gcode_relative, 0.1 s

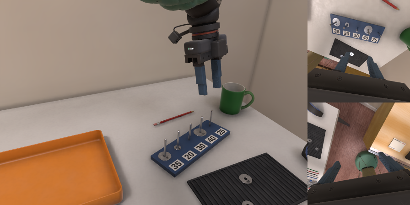R 639 37 304, 0 0 -100, 0 -100 0, 110. L 806 538 194, -7 -24 -97, 95 -31 1, 50. Camera 283 407 441, 76 43 -49, 49 -87 0

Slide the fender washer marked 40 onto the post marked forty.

T1 G91 G1 X0.7 Y0.4 Z-0.4
T2 G91 G1 X0.3 Y0.5 Z-0.4
